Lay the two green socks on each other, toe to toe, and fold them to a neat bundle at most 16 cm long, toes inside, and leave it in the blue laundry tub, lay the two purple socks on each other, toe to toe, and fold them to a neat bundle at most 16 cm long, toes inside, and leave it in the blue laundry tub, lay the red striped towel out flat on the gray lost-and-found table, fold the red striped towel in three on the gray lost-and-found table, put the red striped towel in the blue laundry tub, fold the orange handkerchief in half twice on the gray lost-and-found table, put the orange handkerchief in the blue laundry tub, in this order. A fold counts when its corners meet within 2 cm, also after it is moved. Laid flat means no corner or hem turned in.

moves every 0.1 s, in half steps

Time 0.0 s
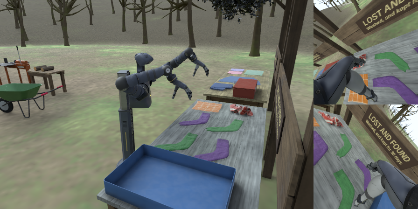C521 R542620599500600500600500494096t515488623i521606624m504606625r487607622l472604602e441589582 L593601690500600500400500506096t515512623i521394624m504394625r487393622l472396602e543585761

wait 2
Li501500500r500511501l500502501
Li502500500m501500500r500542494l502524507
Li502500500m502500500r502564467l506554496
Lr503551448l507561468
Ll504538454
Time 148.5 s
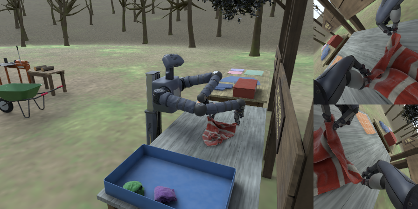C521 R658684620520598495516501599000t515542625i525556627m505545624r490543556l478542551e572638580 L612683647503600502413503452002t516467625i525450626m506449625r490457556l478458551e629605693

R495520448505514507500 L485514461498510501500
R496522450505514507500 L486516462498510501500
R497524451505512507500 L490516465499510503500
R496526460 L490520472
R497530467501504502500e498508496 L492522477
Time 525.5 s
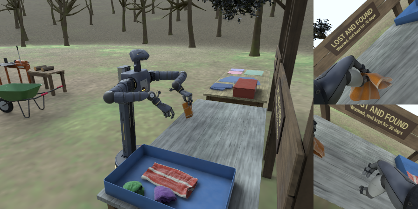C521 R520669626520596519588491453034t515522624i524571625m506571625r490540566l478539560e410622612 L570663680523595479432531566000t513460625i524451625m507447625r490458556l478458551e565620784

Re502500499 L538458482500514500500e499474509
L523474488500510500500
L510486493
hold
hold
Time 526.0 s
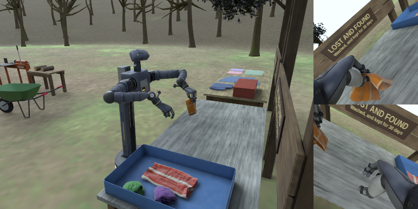C521 R520669626520596519588491453034t515522624i524571625m506571625r490540566l478539560e410622612 L576656676521595477437531571000t513460625i524451625m507447625r490458556l478458551e565616785

hold
hold
hold
hold
hold
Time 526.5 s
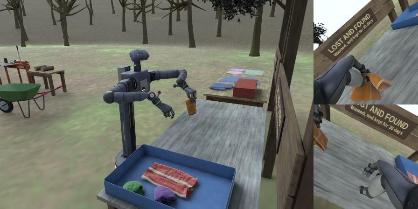C521 R520669626520596519588491453034t515522624i524571625m506571625r490540566l478539560e410622612 L575657676521595477437531571000t513460625i524451625m507447625r490458556l478458551e565616785

hold
hold
hold
hold
hold
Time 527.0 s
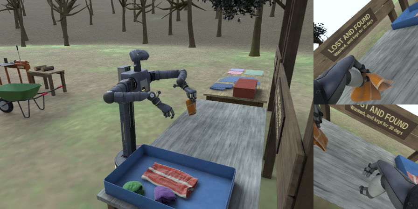C521 R520669626520596519588491453034t515522624i524571625m506571625r490540566l478539560e410622612 L575657676521595477437531571000t513460625i524451625m507447625r490458556l478458551e565616785

hold
hold
hold
hold
hold
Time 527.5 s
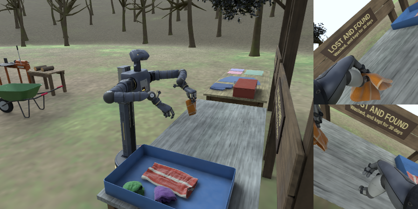C521 R520669626520596519588491453034t515522624i524571625m506571625r490540566l478539560e410622612 L575657676521595477437531571000t513460625i524451625m507447625r490458556l478458551e565616785

L500496511500498500500
L499492524500494500500
L500486541500488500500
L499480553500484500500
L498478562500482500500
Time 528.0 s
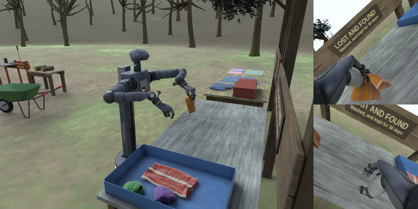C521 R520669626520596519588491453034t515522624i524571625m506571625r490540566l478539560e410622612 L575653686523595479430532564000t513460625i524451625m507447625r490458556l478458551e565615791

L497478564500480500500e497480545
L499480564501482502500
L498480557501484502500
L498484542502486499500
L501490528502490499500
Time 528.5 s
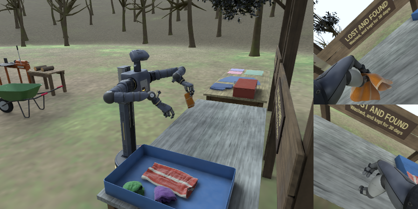C521 R520669626520596519588491453034t515522624i524571625m506571625r490540566l478539560e410622612 L575648701526595482421532553000t513460625i524451625m507447625r490458556l478458551e564611801

L501496513
hold
hold
hold
hold
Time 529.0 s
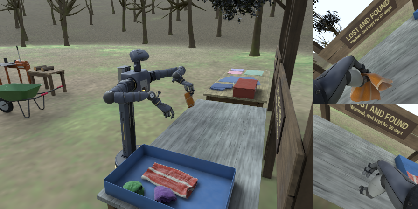C521 R520669626520596519588491453034t515522624i524571625m506571625r490540566l478539560e410622612 L575648702526595483420531552000t513460625i524451625m507447625r490458556l478458551e564611802

B501500498
B504500493
B508500487
B511500480
B515500473
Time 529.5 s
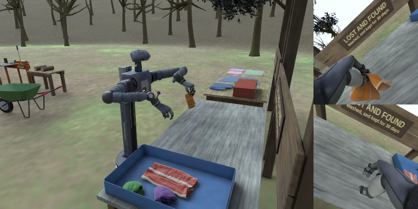C521 R518669621521596518585491449034t515522624i524571625m506571625r490540566l478539560e408622612 L576648694525595482423531556000t513460625i524451625m507447625r490458556l478458551e569611796

L499500498 B519499467
R499500498 B523499461
B526499456
B529499451
L499500498 B531498445
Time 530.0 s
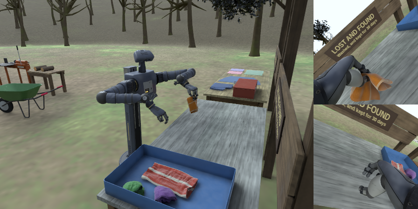C521 R509669604523596515577491437034t515522624i524571625m506571625r490540566l478539560e398622612 L577648668522595478432531566000t513460625i524451625m507447625r490458556l478458551e585611768

R497500499 B534498440
B537498437
L499500498 B539497433
L501502497 B541497428
B543497426
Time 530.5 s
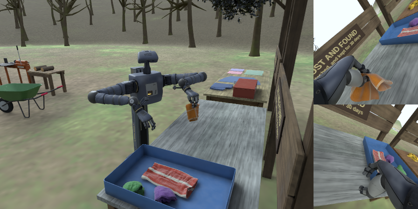C521 R483669578526596508556491418034t515522624i524571625m506571625r490540566l478539560e380622615 L567648620515595473453531583000t513460625i524451625m507447625r490458556l478458551e602611719

B545497424
B546496421
B547496419
B548496419
B548496419
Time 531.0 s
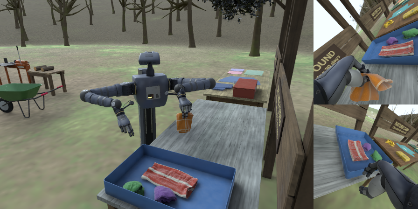C521 R448669557527596499528491404034t515522624i524571625m506571625r490540566l478539560e363622625 L541648571506595470481531593000t513460625i524451625m507447625r490458556l478458551e605611655

B548496419
R498500501 L498498501 B547496419
B547496420
B546496421
B545496423
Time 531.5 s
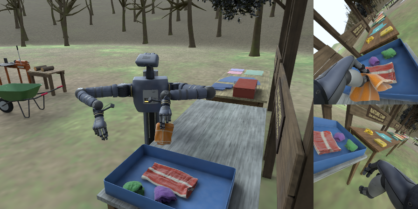C521 R413669549526596491500491400034t515522624i524571625m506571625r490540566l478539560e348622639 L505648536497595469508531595000t513460625i524451625m507447625r490458556l478458551e588611593

B544496426
B542496429
B540497433
Lm498518489 B537497437
B535497441
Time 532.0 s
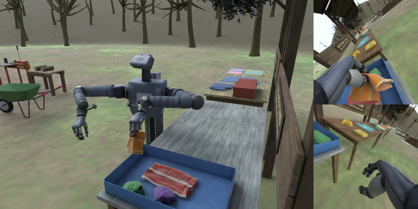C521 R374669551522596484470491405034t515522624i524571625m506571625r490540566l478539560e340622655 L458648511488595471536531588000t512460625i524451625m506447625r490458556l478458551e558611545

B532497445
B529498452
R502500499 B526498458
B523498463
L504500500 B520498469
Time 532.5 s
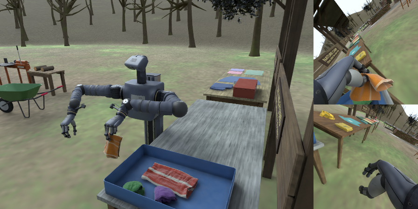C521 R351669558519596480453491412034t515522624i524571625m506571625r490540566l478539560e337622668 L427648504483595474552531580000t512460625i524451625m506447625r490458556l478458551e529611517

B516499476
L503498501t508460478 B512499482
B509499486
R504498500 L504498500 B505499491
R502498499
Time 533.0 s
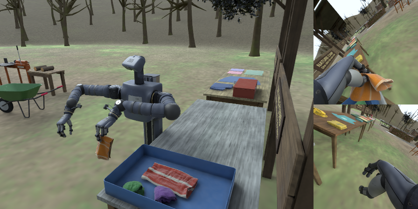C521 R345669560518596479449491415034t515522624i524571625m506571625r490540566l478539560e336622672 L418648502482595475556531577000t512460625i524451625m506447625r490458556l478458551e518611508

hold
hold
hold
L498500501
hold
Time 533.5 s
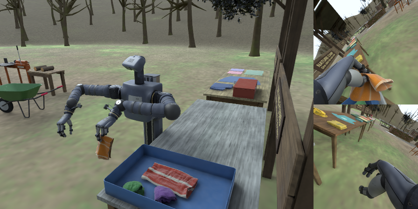C521 R344669561518596479448491415034t515522624i524571625m506571625r490540566l478539560e336622672 L418648502482595475556531577000t512460625i524451625m506447625r490458556l478458551e518611508

hold
hold
B500500500
hold
hold
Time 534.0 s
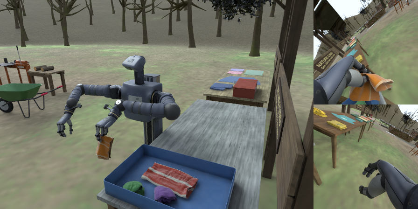C521 R344669561518596479448491415034t515522624i524571625m506571625r490540566l478539560e336622672 L418648503482595475556531577000t512460625i524451625m506447625r490458556l478458551e518611508

hold
hold
hold
hold
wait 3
L514500492
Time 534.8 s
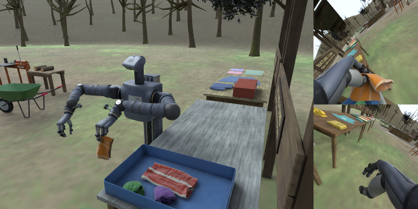C521 R344669561518596479448491415034t515522624i524571625m506571625r490540566l478539560e336622672 L418648503482595475556531577000t512460625i524451625m506447625r490458556l478458551e518611508

L533500481500498500500
L558500469500496500500
L579502456500496500500
L589502449500496500500e599510523
L595502447500494500500e598506532
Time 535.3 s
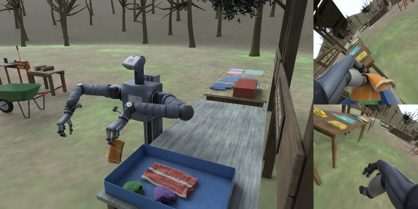C521 R345669561518596479448491415034t515522624i524571625m506571625r490540566l478539560e336622672 L437648491483595474553531579000t512460625i524451625m506447625r490458556l478458551e537614511

L595502447500494500500
L595502447502494499500
L595500447500494500500
L595502447500494500500
L595502447500494500500
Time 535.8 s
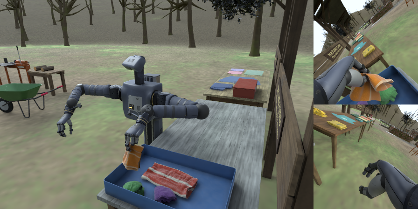C521 R345669561518596479448491415034t515522624i524571625m506571625r490540566l478539560e336622672 L464649477484595473548531582000t512460625i524451625m506447625r490458556l478458551e561618524

L594500445500494500500
L592502446500494500500
L592504446
L589506445500498500500
L585508444500498500500
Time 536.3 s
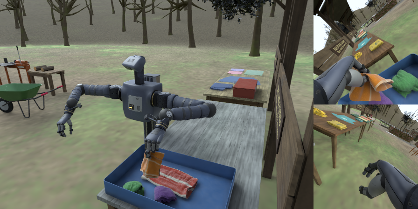C521 R345669561518596479448491415034t515522624i524571625m506571625r490540566l478539560e336622672 L487650463485595473545531584000t512460625i524451625m506447625r490458556l478458551e575621537

L580510444
L580512444
L580512444
L578512443
L578512443
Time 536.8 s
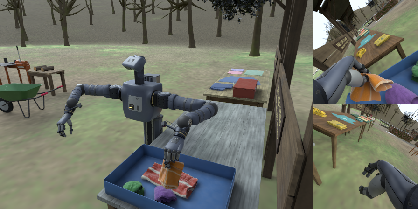C521 R345669561518596479448491415034t515522624i524571625m506571625r490540566l478539560e336622672 L511653445485595473545531584000t512460625i524451625m506447625r490458556l478458551e579622542

L579512445
L579514445
L577514446
L570520451
L556522459
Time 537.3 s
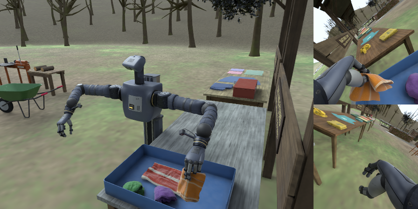C521 R345669561518596479448491415034t515522624i524571625m506571625r490540566l478539560e336622672 L530657432485595473545531584000t512460625i524451625m506447625r490458556l478458551e577622539

L534514477
hold
hold
hold
hold
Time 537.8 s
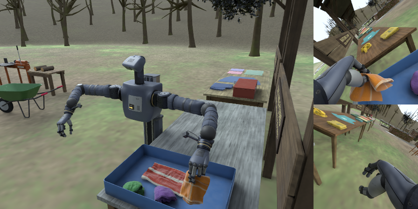C521 R344669561518596479448491415034t515522624i524571625m506571625r490540566l478539560e336622672 L535659429485595473545531584000t512460625i524451625m506447625r490458556l478458551e576622538

hold
hold
L519516488
L536532476
L543540473
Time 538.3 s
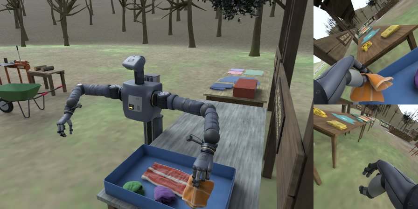C521 R344669561518596479448491415034t515522624i524571625m506571625r490540566l478539560e336622672 L540663426485595473545531584000t512460625i524451625m506447625r490458556l478458551e575623536

L543540473
L540536476
L534532479
L528524484
L518518490
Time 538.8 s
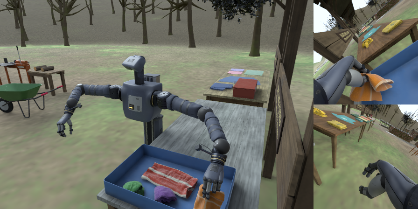C521 R344669561518596479448491415034t515522624i524571625m506571625r490540566l478539560e336622672 L549672420485595473545531584000t512460625i524451625m506447625r490458556l478458551e570626531

L512512502
L507510512
L510512524498500501500
L514518533496500502500
L518522536496500502500
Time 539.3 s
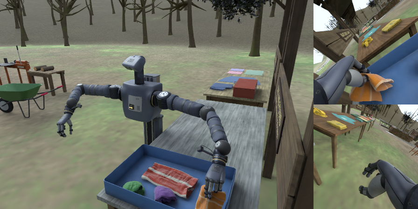C521 R344669561518596479448491415034t515522624i524571625m506571625r490540566l478539560e336622672 L552677426485594471545533583000t512460625i524451625m506447625r490458556l478458551e574626535

L516524539497500503500
L515524539497500503500
L515526539
L514526538496500502500
L516526537
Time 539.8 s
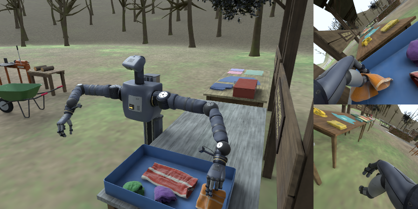C521 R344669561518596479448491415034t515522624i524571625m506571625r490540566l478539560e336622672 L556684436483593468544536582000t512460625i524451625m506447625r490458556l478458551e580623544

L513522529498500501500
L509518522
L508514518499502503500
L509516520
L509520527496500502500
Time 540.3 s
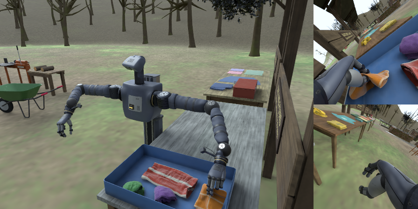C521 R344669561518596479448491415034t515522624i524571625m506571625r490540566l478539560e336622672 L559689442482593467544538582000t512460625i524451625m506447625r490458556l478458551e583623549

L511524530496500502500
L510526528496500502500
L508524525
L505516517498500501500
L502508510
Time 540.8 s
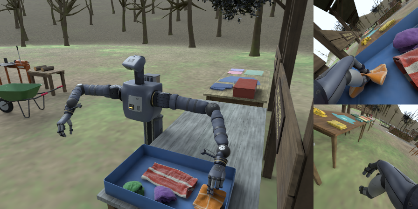C521 R345669561518596479448491415034t515522624i524571625m506571625r490540566l478539560e336622672 L561694449481591464543541581000t512460625i524451625m506447625r490458556l478458551e587629556

L502502504
hold
hold
hold
L504504509502500499500
L508508518504500498500e505504513
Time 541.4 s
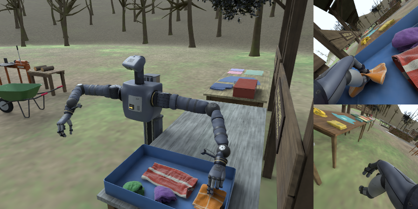C521 R344669561518596479448491415034t515522624i524571625m506571625r490540566l478539560e336622672 L562695450481592464543540581000t512460625i524451625m506447625r490458556l478458551e587629557

L511514526506500498500e508508523
L511516530507500497500e508506525
L511516532511500495500e508498518
L512516528514500492500e504486509
L513516525518500490500
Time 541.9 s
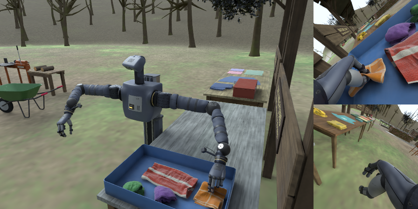C521 R345669561518596479448491415034t515522624i524571625m506571625r490540566l478539560e336622672 L565700458486596474545529584000t512460625i524451625m506447625r490458556l478458551e589629562

L513516521521500489500
L509516516525500487500
L507516510525500487500
L505514507521500489500
L502510504516500491500t508461478r499499500
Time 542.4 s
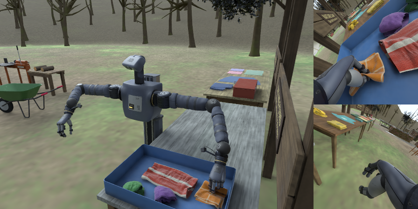C521 R344669561518596479448491415034t515522624i524571625m506571625r490540566l478539560e336622672 L568704463497600495547506588000t512460625i524451625m506447625r490457556l478458551e587623557

L501506502518500490500t506475487i497508496m500508494r499500502l500501501
L500504500519502490500t503504498i500487501m501488499r500501504l500501503
L501504502t502526501i501472501m501478501r500501506l501503506
L502504506502500499500t503530501i500471501m500477502r500501504l501502507
L505502507i498476499m500481501
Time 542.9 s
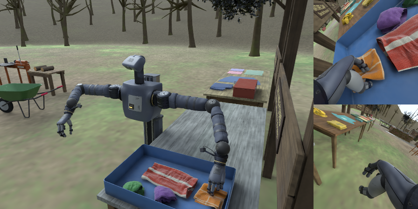C521 R344669561518596479448491415034t515522624i524571625m506571625r490540566l478539560e336622672 L568704464502600504547496588042t515483625i524427626m506425626r490459562l479461558e586622554

L505504507498500501500t500509499i498480497r500500502
L504504505498500501500i498486497m500494500r500500502
L502502504498500501500m500496500r500500502
L502502506i501504501r500500502
L503502507i502508502
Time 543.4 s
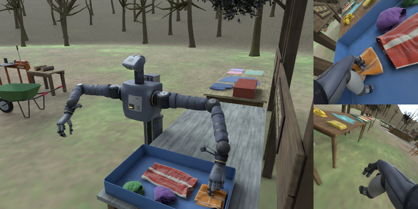C521 R344669561518596479448491415034t515522624i524571625m506571625r490540566l478539560e336622672 L569704465501600502547497588057t515487624i523413624m506417625r490459565l479461559e587622555

L503502507i501508502m500499501r500501501
L502502506498500501500m500501501r500501501
L502502506i500503500m499502500
L504502505m499503500
L505502507
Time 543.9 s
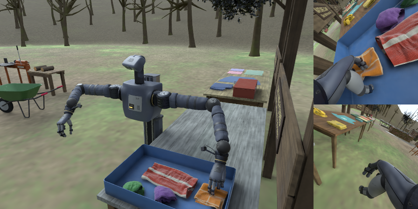C521 R344669561518596479448491415034t515522624i524571625m506571625r490540566l478539560e336622672 L570704467501600501547499588053t515487624i524420625m506418625r490460566l479461559e587621557

L505502507m500502500
L502502506
L502500506m501502500
L502500506m501502501
L504502505
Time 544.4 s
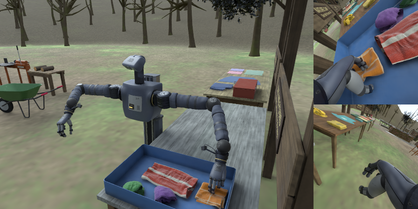C521 R345669561518596479448491415034t515522624i524571625m506571625r490540566l478539560e336622672 L571704468501600501547499588052t515487624i524420625m507420625r490460566l479461559e588621559

hold
hold
L500502500
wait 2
L501498502m499500500
L501494502
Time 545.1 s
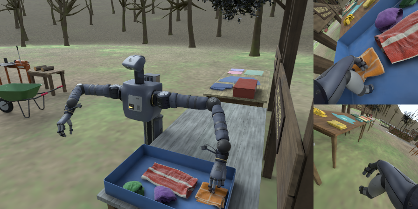C521 R345669561518596479448491415034t515522624i524571625m506571625r490540566l478539560e336622672 L571704469501600501547498588052t515487624i524420625m506420626r490460566l479461559e588621559

L502486504
L502478504
L502468504
L500460500
L502458495
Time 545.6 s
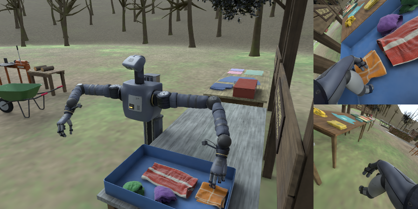C521 R345669561518596479448491415034t515522624i524571625m506571625r490540566l478539560e336622672 L572696469501600501547498588052t515487624i524420625m506420626r490460566l479461559e589620562

L505456487
L510456476
L513458469502500499500
L518460462504500498500
L519460457
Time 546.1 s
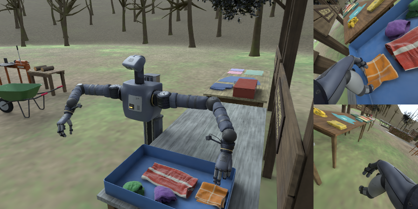C521 R345669561518596479448491415034t515522624i524571625m506571625r490540566l478539560e336622672 L575684461501600503547497588052t515487624i524420625m506420626r490460566l479461559e588620559

L517460458502500499500
L517464462501500497500
L512472473501500497500
L508482483
L503492492
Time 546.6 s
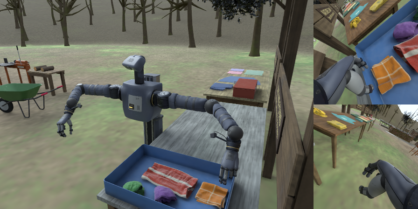C521 R344669561518596479448491415034t515522624i524571625m506571625r490540566l478539560e336622672 L579677454502600504547495588052t515487624i524420625m506420626r490460566l479461559e584621550

L501498497500500500500
hold
hold
L495500498499494498500
L491500495498488496500
L484498494497480493500
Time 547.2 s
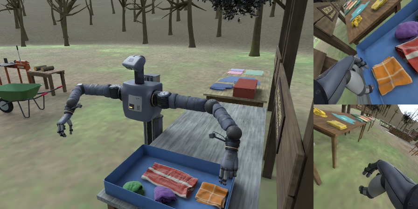C521 R345669561518596479448491415034t515522624i524571625m506571625r490540566l478539560e336622672 L578677453503600504543495590052t515487624i524420625m506420626r490460566l479461559e584621550

L476498490495472489500
L473498488493468488500
L470496487493466488500
L470498487493466488500
L470498485493466488500
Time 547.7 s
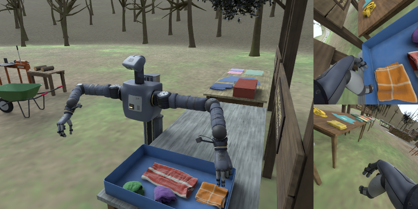C521 R345669561518596479448491415034t515522624i524571625m506571625r490540566l478539560e336622672 L571676450514599501514497599052t515487624i524420625m506420626r490460566l479461559e584620551

L470498485493466488500
L471498484492464486500
L472498486492464486500
L474500485495466487500
L479504485496466486500
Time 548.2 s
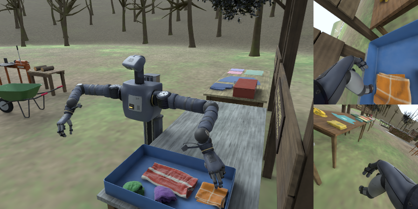C521 R345669561518596479448491415034t515522624i524571625m506571625r490540566l478539560e336622672 L563676446526597501482504598052t515487624i524420625m506420626r490460566l479461559e580622543

L484508487498466486500
L486510487500466485500
L487510486500466485500
L488512488500466485500
L488512488500466485500
